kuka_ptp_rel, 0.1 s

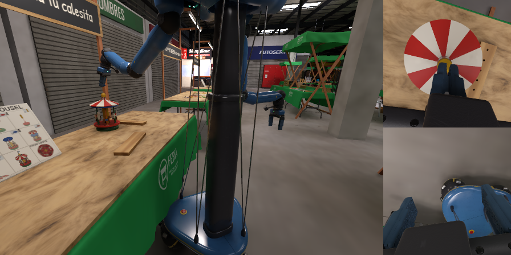R joints 96 -1 95 0 -94 4, 42 -562 816, 0 0 -100, -98 18 0, 94. L joints 29 47 70 -10 -101 28, 633 563 1097, 16 28 -95, 86 -50 0, 4. Torso joints 753. Base. Camera -838 506 1168, 87 -39 -28, -41 -91 1

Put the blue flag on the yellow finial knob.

L: PTP_REL {A1 0.00, A2 -0.17, A3 -0.20, A4 0.01, A5 0.37, A6 0.06}
L: GRIP(0.4)
